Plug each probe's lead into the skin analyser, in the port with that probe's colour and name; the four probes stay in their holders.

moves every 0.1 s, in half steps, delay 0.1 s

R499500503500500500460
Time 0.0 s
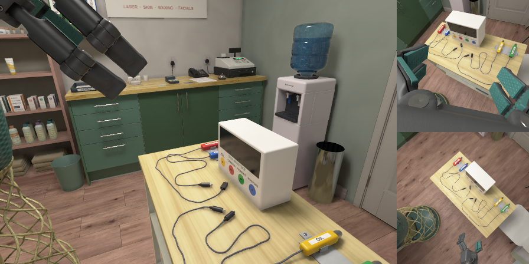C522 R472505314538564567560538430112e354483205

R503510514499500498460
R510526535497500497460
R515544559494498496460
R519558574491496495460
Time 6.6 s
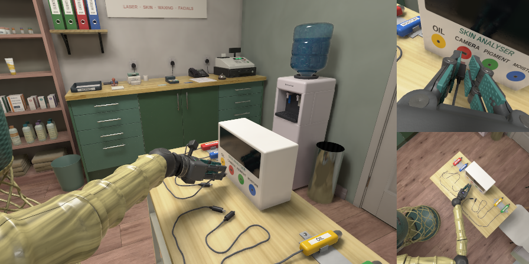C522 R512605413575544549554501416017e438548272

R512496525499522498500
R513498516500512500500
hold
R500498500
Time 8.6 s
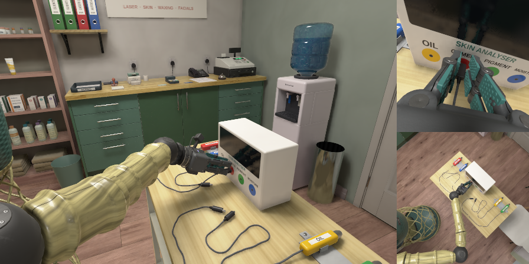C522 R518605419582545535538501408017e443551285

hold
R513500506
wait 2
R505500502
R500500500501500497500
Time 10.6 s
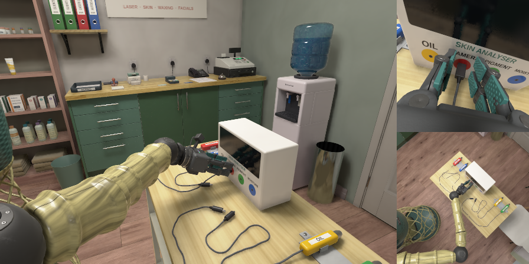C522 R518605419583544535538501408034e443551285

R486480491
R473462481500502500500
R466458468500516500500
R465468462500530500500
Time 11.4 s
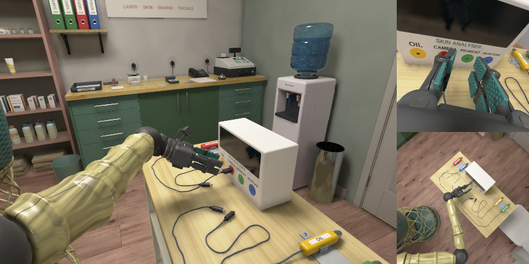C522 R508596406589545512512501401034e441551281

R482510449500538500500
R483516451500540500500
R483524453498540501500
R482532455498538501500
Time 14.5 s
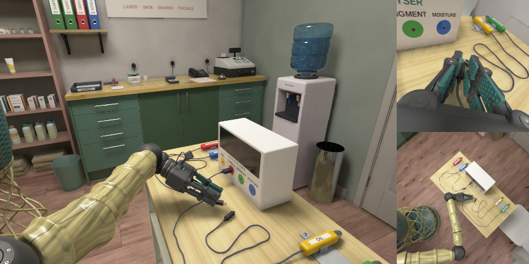C522 R507610386586544474471500404014e438562284

R511484528500464500500
R513488532500464500500
R514494531501462502500
R519496531503462501500
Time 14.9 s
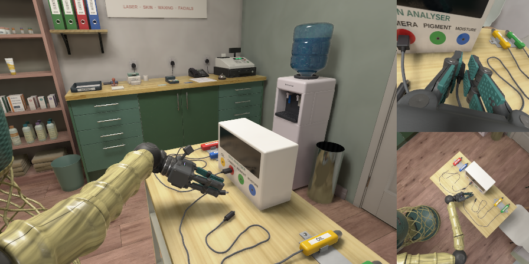C522 R509606392590544497497500400014e437557277

R520498529501462502500
R526498526500462500500
R529498525500462500500
R532498520500470500500
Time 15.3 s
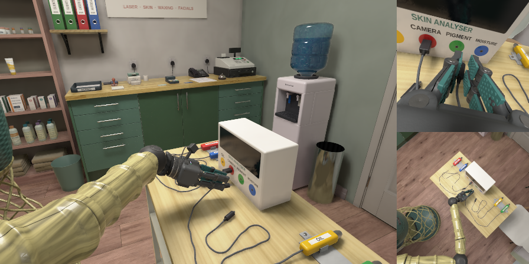C522 R514605398587544522524500403014e437551272

R532498515500480500500
R522500511
R509498505500496500500
R500498500
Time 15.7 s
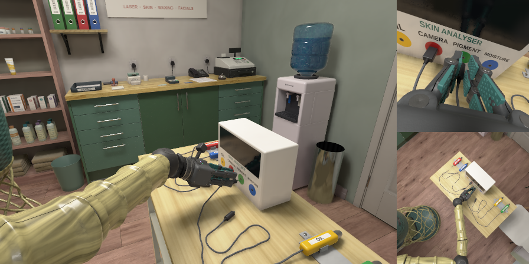C522 R520605402583544535539500408014e438547271

hold
hold
R505500502
R510500504501498502500
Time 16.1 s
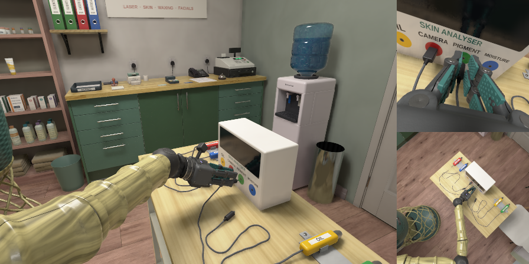C522 R520605402582544536540500408014e438547271

R511500506
R509500505
R508500503
R510498503
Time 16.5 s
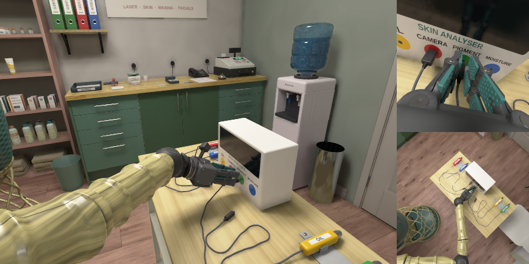C522 R522605403582545536540501409014e439546272

R510498504501500497500
R513500506
R513500506
R516500507
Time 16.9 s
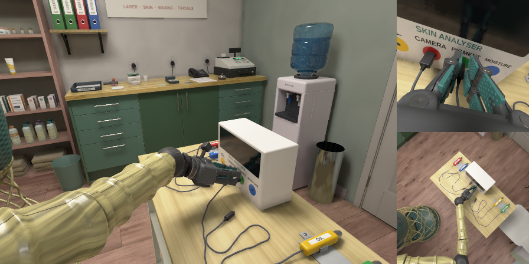C522 R523605403582544537540501408014e439546272

R518500508
R518502508
hold
hold
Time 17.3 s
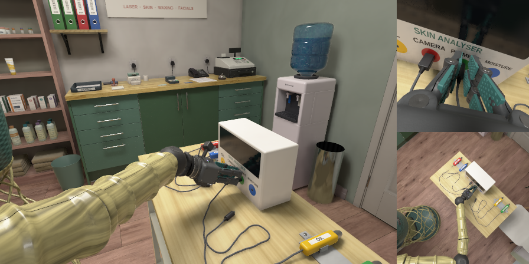C522 R524605404581545536540501409014e440546273

R505500502
R500500500500500500500
R498500501
hold
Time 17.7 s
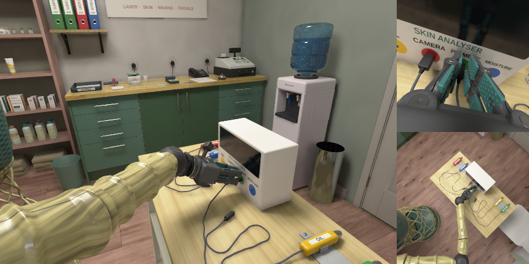C522 R524605404581545536540501409014e440546273

hold
R498500501500500500520
hold
hold
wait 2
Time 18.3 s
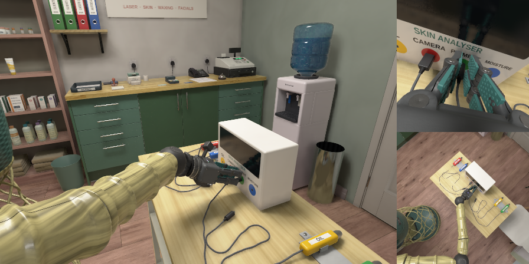C522 R524605404582545536540501408014e439546273

hold
hold
hold
hold
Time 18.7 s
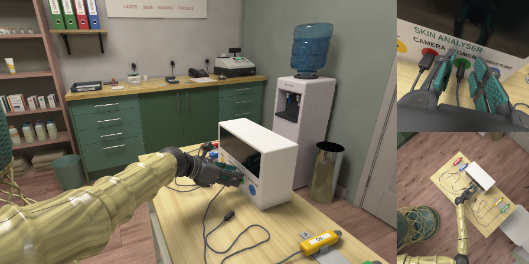C522 R524605404582545536540501408034e439546273

hold
R484480498
R466462496500502500500
R445454503500514500500
R429462516500528500500
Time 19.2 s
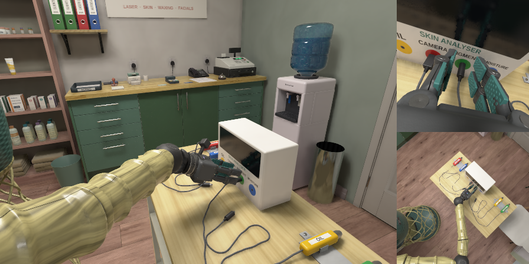C522 R521601403582545536540501408034e439544271

R420480532499536498500e514540557
R420500543499538498500e517556581
R423522546499538498500e518560594
R433534542499536498500
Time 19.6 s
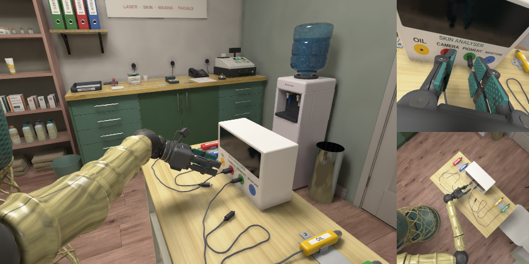C522 R505596408588545517518501402034e441550281

R444540533499530498500
R458538525500524500500
R477524513
hold
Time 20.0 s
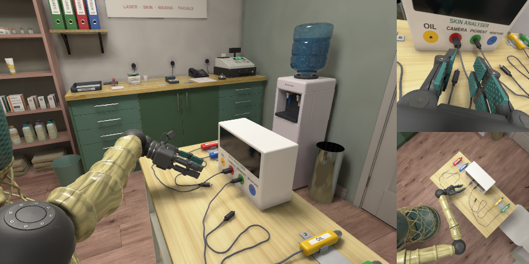C522 R493604415590544497496501400034e443561297

hold
hold
R504522500500502500492
R509542501
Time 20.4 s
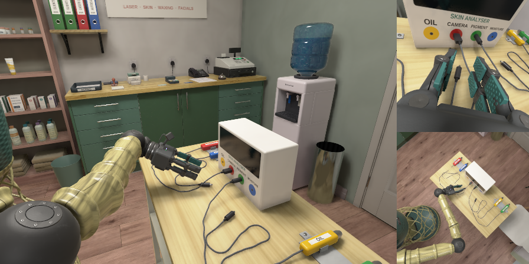C522 R492605416589544496495501400034e443562299

R515546500
R522534500
R522524500
R517516500
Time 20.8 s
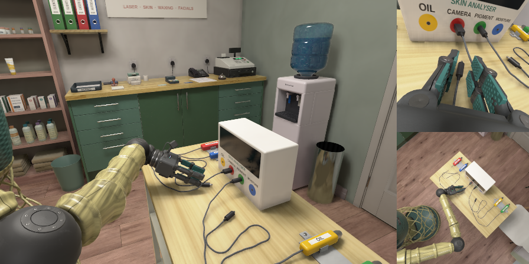C522 R495614416589544495494501400026e442566300

R509508501
hold
hold
R500498500
hold
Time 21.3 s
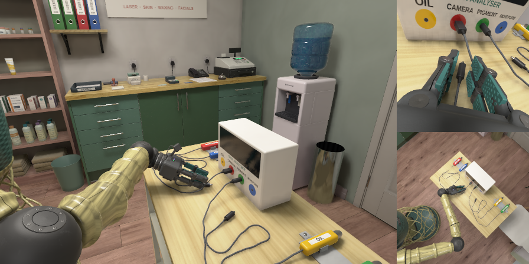C522 R498616416589544495494501400026e442566301

hold
R500500500499500498474
hold
hold
hold
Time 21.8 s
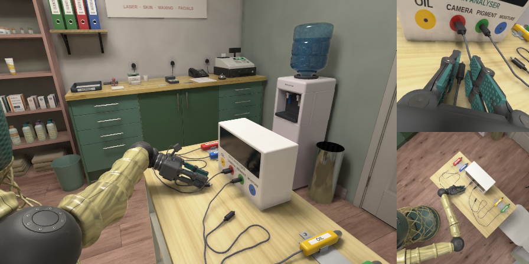C522 R498616416590544495494501400014e442566301

hold
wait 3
R486480501
R474458500
R480432493500492500500
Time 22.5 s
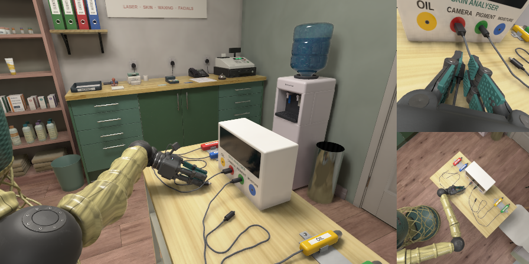C522 R496613416590544495494501400014e442566301

R498420484498484501500
R528432463501478502500
R552456442501474502500
R569476430500472500500
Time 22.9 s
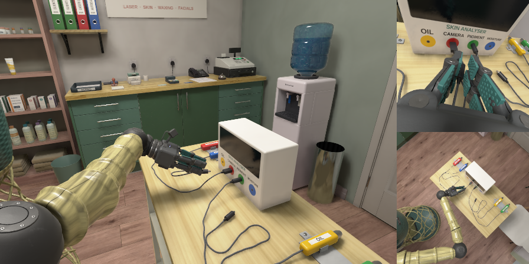C522 R498599410590544506506501400014e443556291

R573490424500472500500
R574500425500472500500e463464401
R573508430500472500500
R570520442502474499500
